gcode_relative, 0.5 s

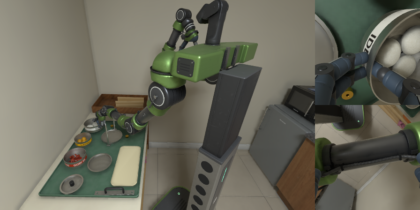R 277 -197 1513, 0 0 -100, 100 0 0, 126, tips 0 -75 146, 12 74 147, -12 74 147. L 793 244 905, 28 8 -96, 93 24 29, 0, tips 0 7 144, 12 -6 145, -12 -6 146. Base. Camera -289 667 1697, 61 -63 -48, -71 -70 3

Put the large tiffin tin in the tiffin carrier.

T2 G91 G1 X-99.0 Y-13.1 Z51.7 A-0.5 B0.0 C0.1 S0.0
